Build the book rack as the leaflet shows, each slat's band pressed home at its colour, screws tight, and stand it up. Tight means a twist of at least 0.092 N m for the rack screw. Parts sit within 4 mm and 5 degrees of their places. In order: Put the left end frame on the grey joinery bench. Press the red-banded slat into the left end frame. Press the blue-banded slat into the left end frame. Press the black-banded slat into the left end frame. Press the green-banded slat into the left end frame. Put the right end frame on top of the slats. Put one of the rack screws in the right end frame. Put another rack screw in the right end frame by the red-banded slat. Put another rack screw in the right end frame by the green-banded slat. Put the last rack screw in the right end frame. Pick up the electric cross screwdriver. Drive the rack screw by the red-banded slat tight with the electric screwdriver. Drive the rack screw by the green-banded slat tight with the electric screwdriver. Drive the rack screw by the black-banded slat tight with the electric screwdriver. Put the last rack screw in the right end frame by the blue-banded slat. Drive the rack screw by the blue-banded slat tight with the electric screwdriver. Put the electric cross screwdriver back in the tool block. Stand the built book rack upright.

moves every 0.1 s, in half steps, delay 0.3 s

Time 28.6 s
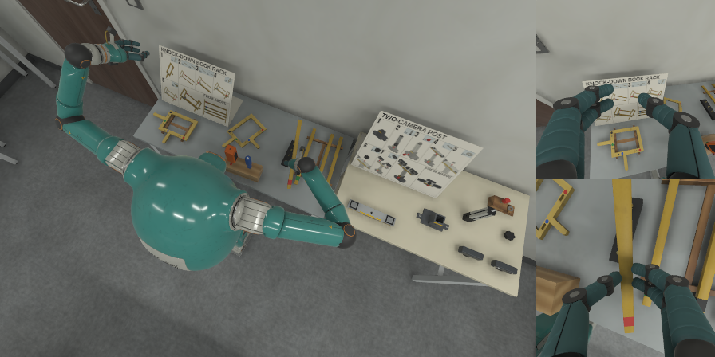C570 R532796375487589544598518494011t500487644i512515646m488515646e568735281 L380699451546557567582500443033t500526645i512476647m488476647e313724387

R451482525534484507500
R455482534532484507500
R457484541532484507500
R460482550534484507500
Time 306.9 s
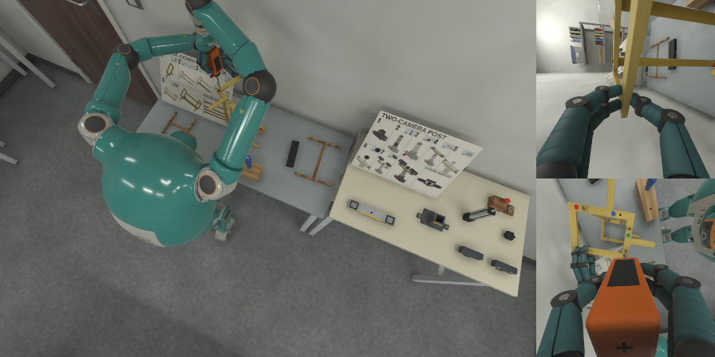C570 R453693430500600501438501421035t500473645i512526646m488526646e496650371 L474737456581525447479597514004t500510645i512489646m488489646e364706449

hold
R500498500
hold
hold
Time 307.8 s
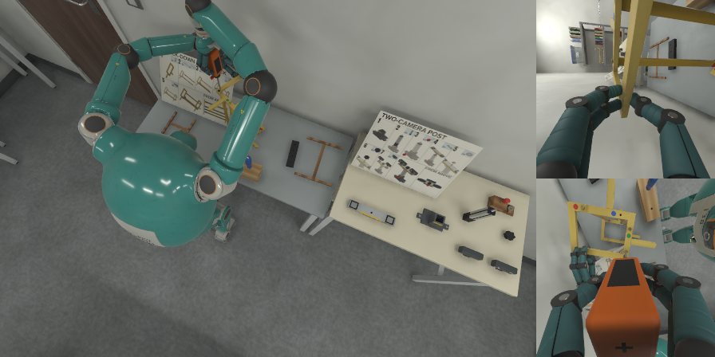C570 R453695430500600501438501421035t500473645i512526646m488526646e497651371 L474737456581525447479597514004t500510645i512489646m488489646e364706449

R500504500
R500502500
hold
R500498500 L500500500500500500500
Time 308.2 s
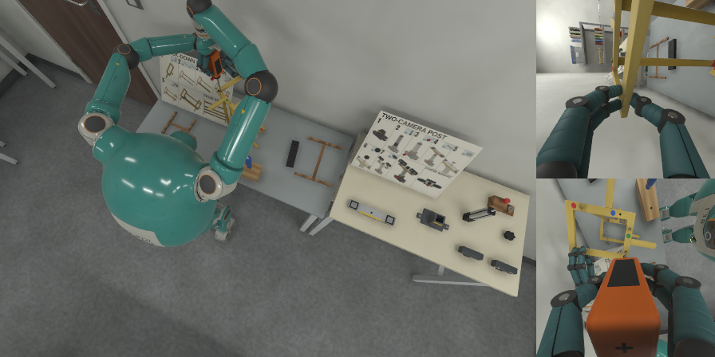C570 R453696430500600501438501421035t500473645i512526646m488526646e497651371 L474737456581525447479597514004t500510645i512489646m488489646e364706449

hold
hold
hold
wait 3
R501504498
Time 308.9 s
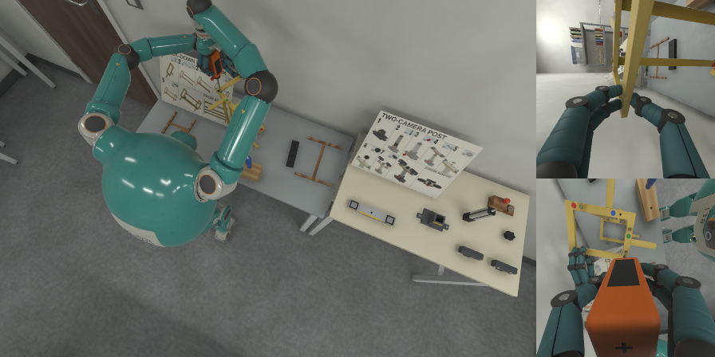C570 R453696430500600501438501421035t500473645i512526646m488526646e497651371 L474737456581524447480597514004t500510645i512489646m488489646e364706449

R501508498
R500512500
R500514500 Li500523489
Rt500533485m500474491
R502514501
hold
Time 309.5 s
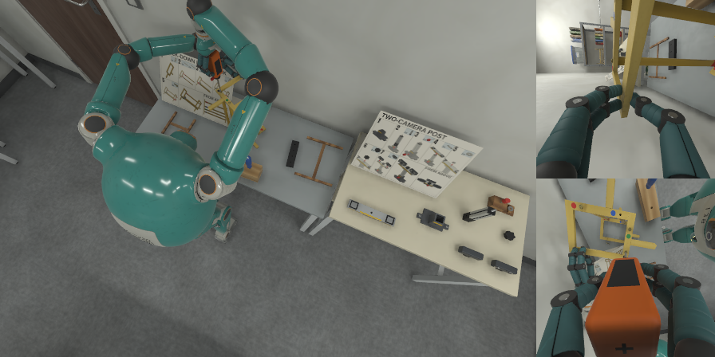C570 R453697430500600501438501421035t500473645i512526645m488526646e498651371 L474737456581524447480597514004t500510645i512489646m488489646e364706449

R502514501
hold
hold
R503514499
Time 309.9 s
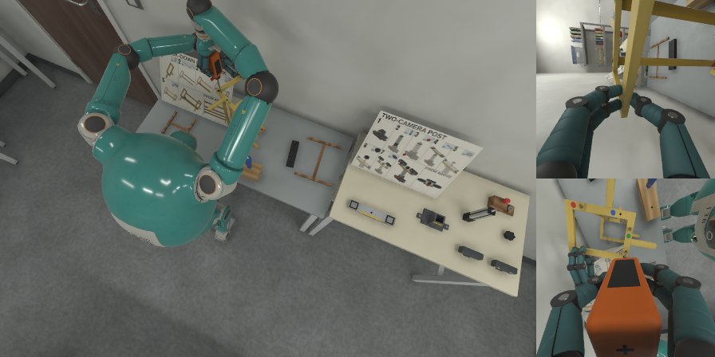C570 R453697430500600502438501421035t500474645i512526645m488526646e498651371 L474737456581524447480597514004t500510645i512489646m488489646e364706449

hold
R502514501
hold
R500514500
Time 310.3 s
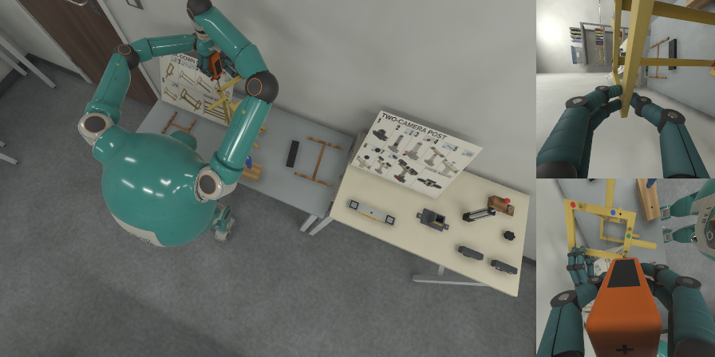C570 R453697430500600501438501421035t500474645i512526645m488526646e498652371 L474737456581524447480597514004t500510645i512489646m488489646e364706449

hold
hold
R503514499
hold
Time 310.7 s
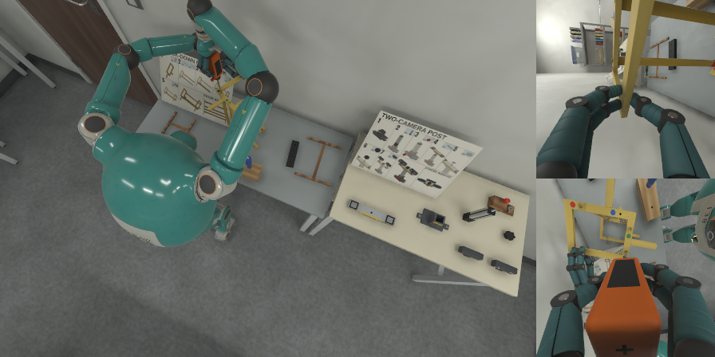C570 R453698430500600501438501421035t500474645i512526645m488526646e498652371 L474737456581524447480597514004t500510645i512489646m488489646e364706449

R502514501
hold
R500514500
R501514498
